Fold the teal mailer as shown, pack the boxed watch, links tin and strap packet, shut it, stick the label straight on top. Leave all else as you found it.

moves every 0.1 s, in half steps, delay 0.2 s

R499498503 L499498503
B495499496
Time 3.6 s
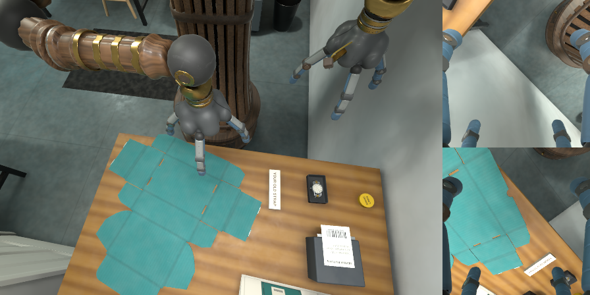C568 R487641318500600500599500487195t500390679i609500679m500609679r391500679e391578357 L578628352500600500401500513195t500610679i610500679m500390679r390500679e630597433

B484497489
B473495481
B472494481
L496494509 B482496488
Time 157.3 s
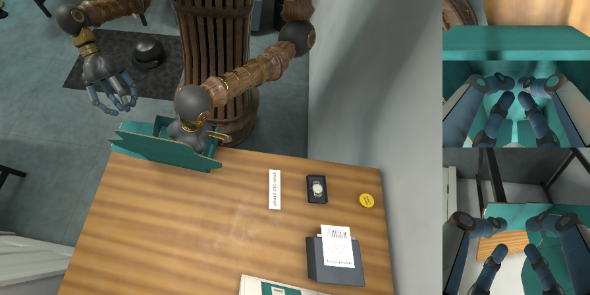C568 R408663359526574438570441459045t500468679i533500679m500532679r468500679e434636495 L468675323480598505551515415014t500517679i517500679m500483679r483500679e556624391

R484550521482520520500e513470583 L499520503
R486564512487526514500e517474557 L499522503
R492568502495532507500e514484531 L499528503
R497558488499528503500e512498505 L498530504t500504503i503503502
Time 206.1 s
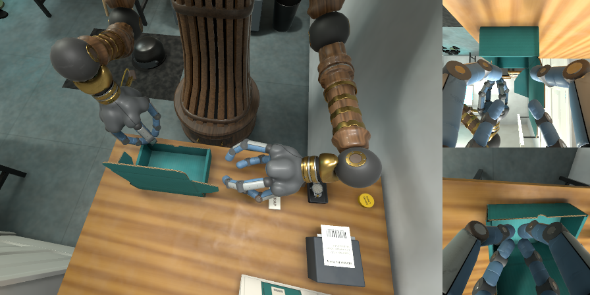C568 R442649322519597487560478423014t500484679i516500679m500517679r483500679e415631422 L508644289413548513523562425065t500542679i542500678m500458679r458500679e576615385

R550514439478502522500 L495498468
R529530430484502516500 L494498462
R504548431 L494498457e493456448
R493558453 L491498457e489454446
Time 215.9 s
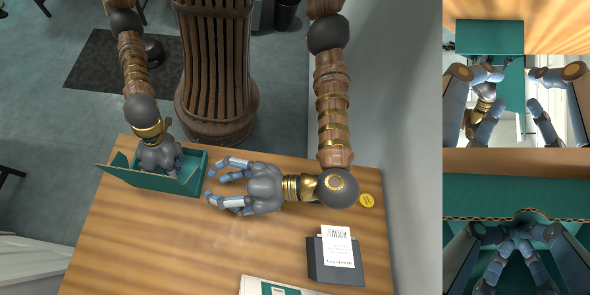C568 R452677299500596472560478423013t500485678i516500679m500517679r483500679e419628416 L495645281413547513522563425057t500538679i538500679m500462679r462500679e571610375

L448500502500506500500
L446500503500506500500
Ri507498503 L448500507
Rt500484507 L448500510499502498500
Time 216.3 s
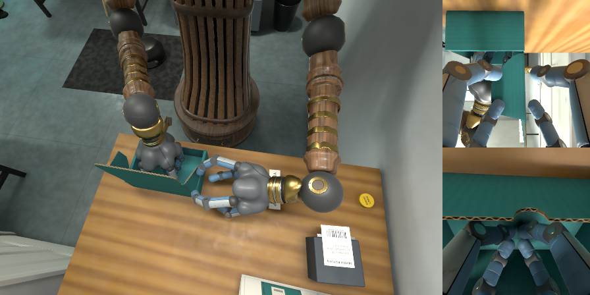C568 R452677299500596472560478423013t500485678i516500679m500517679r483500679e419628416 L486645282413546516519563425064t500542679i542500679m500458679r458500679e567609373

L448500510
Ri507498503 L455500510500500500500
L473500506
hold
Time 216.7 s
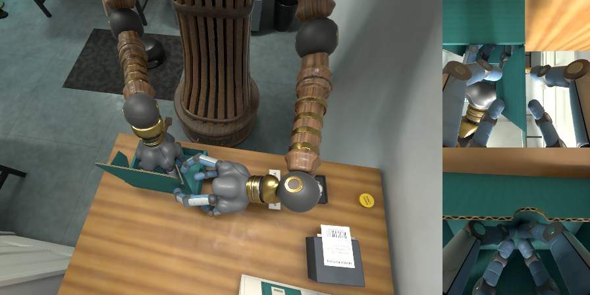C568 R452677299500596472560478423013t500484678i517500679m500517679r483500679e419628416 L475645283414547518518562424064t500542679i542500679m501459678r458500679e562609372

Lm498498501
hold
Lt500497500i496500500m499503501r504500500
L495500499t500491500i491500500m499509500r510500500
Rt500485507 L489500497t500489500i488500500m500512500r512500500
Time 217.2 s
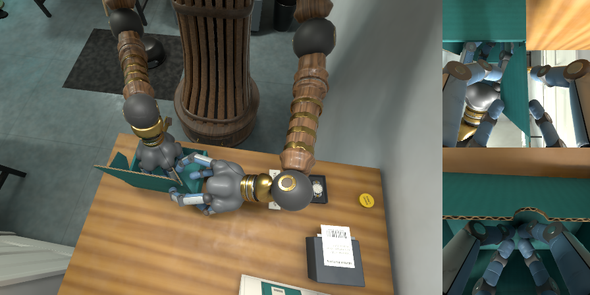C568 R452677299500596472560478423013t500484678i517500679m500517679r483500679e419628416 L473645284413547518518562424064t500542679i542500679m500458679r458500679e561610372

Ri507499503 L485500495t500489500i488500500m500514499r509500500
L487500494t500489500i487500500m499514499r498500499
L485500495t500489500i487500500m499514499
L486500496t500493500i490500499m499511499r499500499
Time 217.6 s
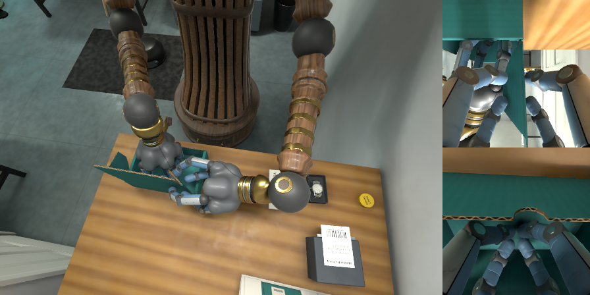C568 R452677299500596472560478423013t500484678i517500679m500517679r483500679e419628416 L471645283413547518518563424042t500530679i530500679m501469680r468500679e560609371

L488500495t500493495i488500492m499514492r519500494
L491500496t500486489i479500483m499523483r533500485
L494500497t500485489i480500484m499522483r531500484
Lt500489494i489501494m499510494r515500493
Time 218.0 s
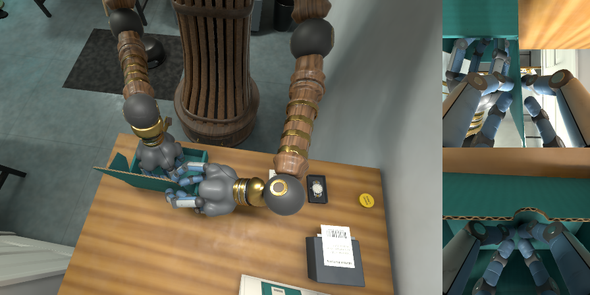C568 R452677299500596472560478423013t500484678i517500679m500517679r483500679e419628416 L468645282413547518518563424020t500521677i516500675m501482677r474500676e559608369

Li490502495m499509496r509497496
Lt500492496i490503495
L498498501i490504495m498512493r508496496
hold
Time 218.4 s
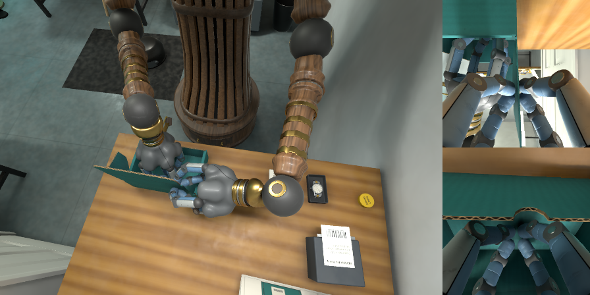C568 R452677299500596472560478423013t500484678i517500679m500517679r483500679e419628416 L468645281413547518518563424010t500516674i513499672m502487673r485503672e558608369

Li490504495
Li490505494r509495495
L499498503t500495497i493503496m499508495r506497497
L505498504t500499499i498501499m500502499r501499499e507498500
L509500508t500501500i501500500m500499500r499500500e512500505
L512500509t500501500i501500500m500498500r498500500
L520500507t500502500i502500500m500498500r498500500
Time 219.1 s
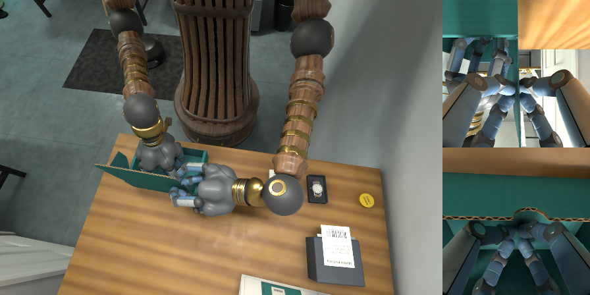C568 R452677299500596472560478423013t500484678i517500679m500517679r483500679e419628416 L468645282413547518518562424011t500518675i513499673m502487673r484503673e560608370

L533500502t500502500i502500500m500498500r497500500
L547500493t500508501i511500502m498490501r490499502
L558502489t500516502i519501504m497480503r480498504
L563500489t500517502i519501504m497476503r482498504
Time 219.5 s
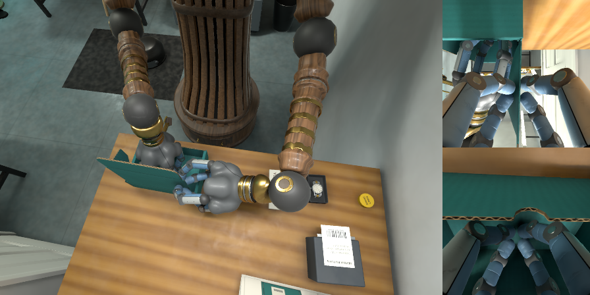C568 R452677299500596472560478423013t500484678i517500679m500517679r483500679e419628416 L473645283413547517519562424019t500521676i515499673m503483674r481503673e562609371

L565500488t500510502i513501503m499486503r489498503
L554500489i507500502m500495502r496499502
L529500495i504500501
hold
